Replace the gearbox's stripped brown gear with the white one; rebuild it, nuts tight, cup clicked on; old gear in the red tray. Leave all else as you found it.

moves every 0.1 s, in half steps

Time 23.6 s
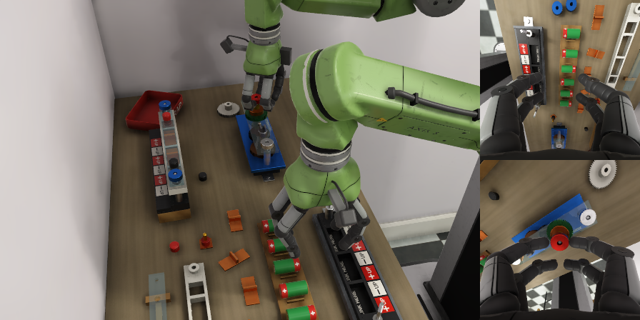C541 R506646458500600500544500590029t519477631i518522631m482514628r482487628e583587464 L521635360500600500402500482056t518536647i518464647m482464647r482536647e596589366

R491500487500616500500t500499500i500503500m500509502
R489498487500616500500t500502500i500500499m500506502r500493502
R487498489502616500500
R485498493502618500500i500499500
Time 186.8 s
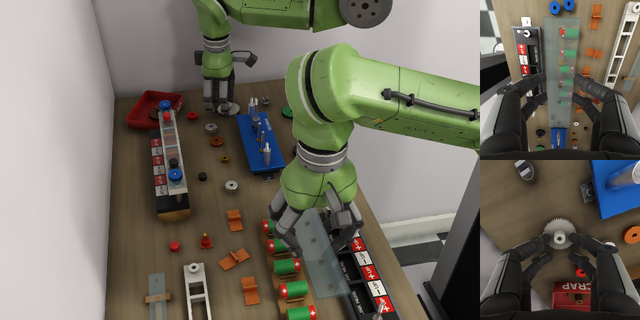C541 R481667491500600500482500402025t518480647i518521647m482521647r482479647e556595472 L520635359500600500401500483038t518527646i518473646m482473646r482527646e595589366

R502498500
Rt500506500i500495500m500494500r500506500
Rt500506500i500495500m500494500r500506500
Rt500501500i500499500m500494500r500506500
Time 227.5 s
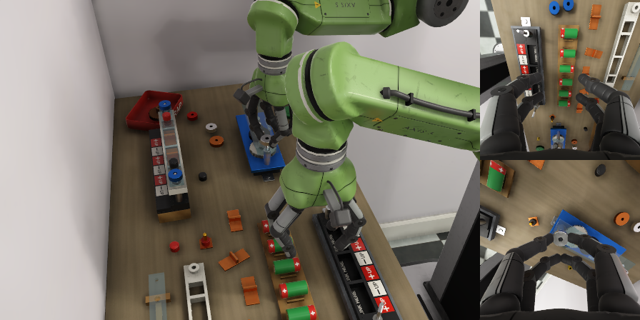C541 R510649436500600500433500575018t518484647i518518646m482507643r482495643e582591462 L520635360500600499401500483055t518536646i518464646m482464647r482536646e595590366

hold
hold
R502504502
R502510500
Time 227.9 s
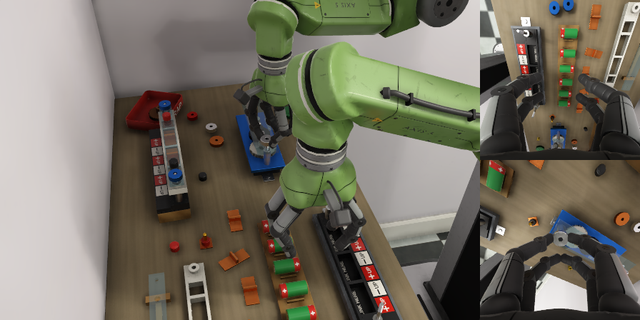C541 R510649436500600500433500575018t518484647i518518646m482507643r482495643e583591462 L520635360500600499401500483055t518536646i518464646m482464647r482536646e595590366

R502508500
hold
hold
R505500493500546500500t500514494i500482494m500493497r500507497
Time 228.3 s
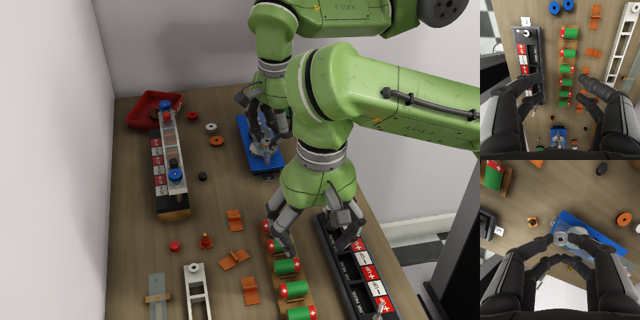C541 R510650436500600500433500575018t518484647i518518646m482507643r482495643e583591462 L520635360500600499401500483055t518536646i518464646m482464647r482536646e595590366

R507500487500594500500m500492497
R506498483502620500500i500481493r500507496
R502498484502622500500
R498500484500622500500
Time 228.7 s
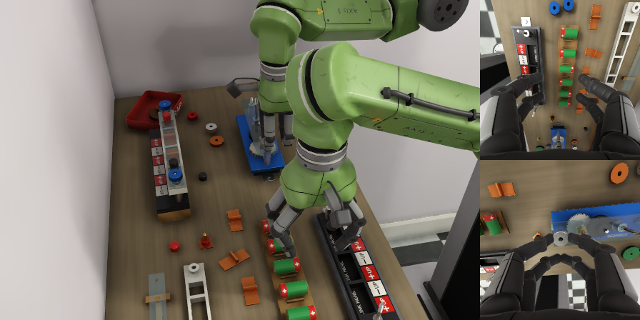C541 R511650433500600500501500600017t518485647i518518647m482507643r482495643e582593461 L520636360500600499401500483055t518536646i518464646m482464647r482536646e595590366

R494500484500622500500
R493498487500622500500
R489498489500622500500
R487500491500622500500
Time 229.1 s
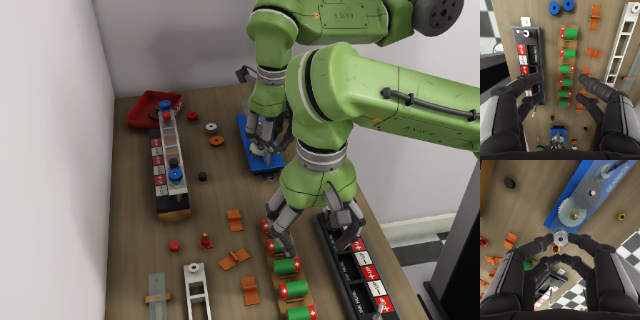C541 R509650430500600500577500564017t518485647i518518647m482507643r482495643e579595460 L520636360500600499401500483055t518536646i518464646m482464647r482536646e595590366

R485500495500622500500
R486498499500622500500
R484498504500622500500
R484500506500622500500
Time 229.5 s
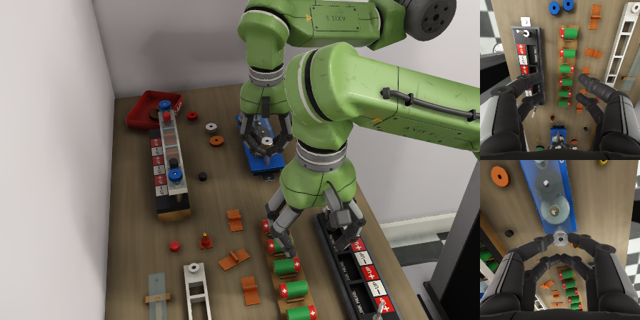C541 R506650429500600500599500484017t518485647i518518647m482507643r482495643e576596459 L520636359500600499401500483055t518536646i518464646m482464647r482536646e595590366

R487498509500622500500
R489498513500622500500
R491498515500622500500
R496498517502624500500
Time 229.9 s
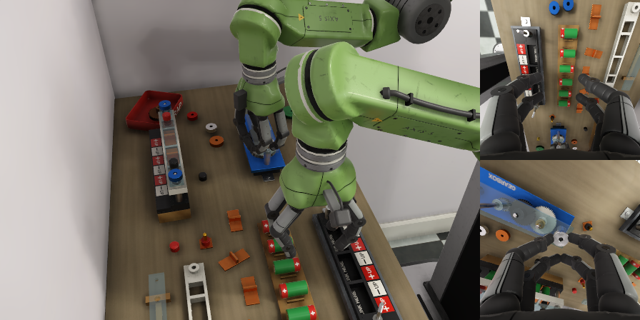C541 R503650431500600500552500415017t518485647i518519647m482507643r482495643e574597459 L520636360500600499401500483055t518536646i518464646m482464647r482536646e595590366

R500498518502622500500
R504498518500622500500
R506498518500614500500
R505498512500574500500
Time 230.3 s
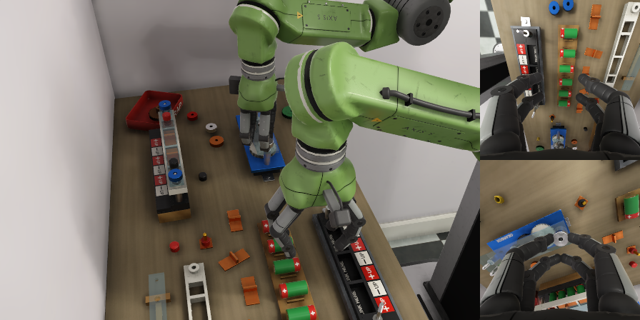C541 R503650435500600500470500405017t518485647i518519647m482507643r482495643e575598459 L520636360500600499401500483055t518536646i518464646m482464647r482536646e595590366

R502498504500530500500
hold
R502498500
Rt500511496i499485495m500494498r500506498
R502498500500498500500t500504499i500495499m500498499r500502499
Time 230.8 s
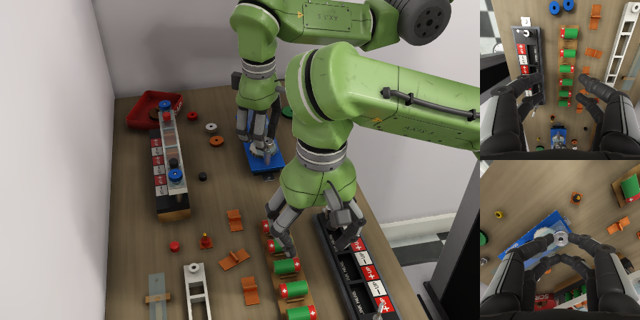C541 R503650435500600500458500409018t518485647i518519647m482507643r482495643e575598460 L520636360500600499401500483055t518536646i518464646m482464647r482536646e595590366

R502498498500488500500t500499500i500501500m500501500r500499500
R499498492500450500500t500499500i500501500r500499500
R499500486500408500500t500498500i500502500m500502500r500498500
R500500482500384500500t500498500i500502500m500502500r500498500
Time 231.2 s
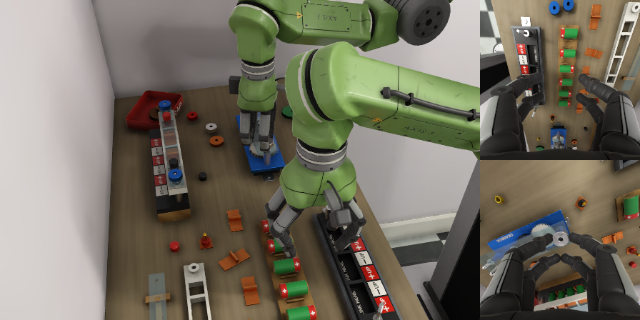C541 R503650434500600500490500401023t518482647i518521647m482508643r482493643e575598459 L520635360500600499401500483055t518536646i518464646m482464647r482536646e595590366

R504500482500378500500t500495499i500505499m500508501r500492501
R508498483500378502500t500495499i500503499m500510502r500489502
R513498485500380500500t500497499i500500499m500510502r500489502
R517498488500380500500m500507502r500492502
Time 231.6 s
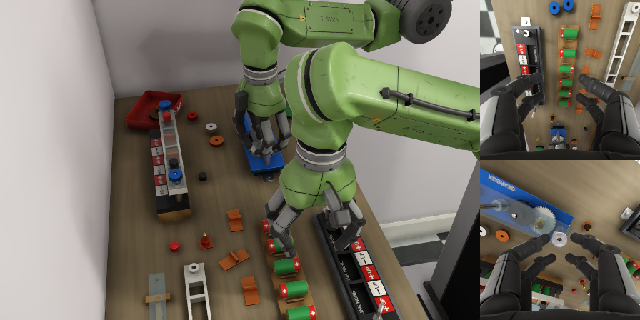C541 R504650430500600501569500427031t518477646i518524647m482517645r482484645e575597458 L520636360500600499401500483055t518536646i518464646m482464647r482536646e595590366

R517498490498378500500t500501500
R520500494498378500500i500499500m500503501r500497501
R520500498500378500500
R520500502500380500500
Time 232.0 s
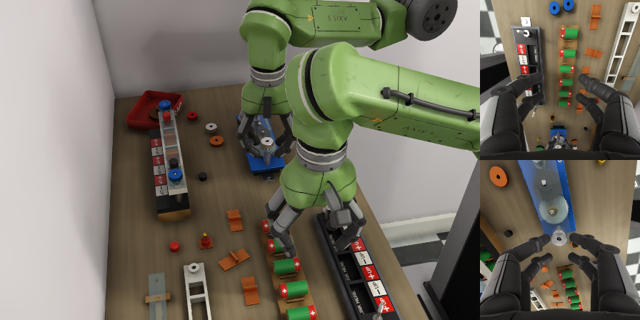C541 R507650429500600500600500505028t518478646i518523646m482522646r482479646e578596459 L520636360500600499401500483055t518536646i518464646m482464647r482536646e595590366

R519500506500380500500
R517498510500378500500
R515498513500378500500
R512498515500378500500
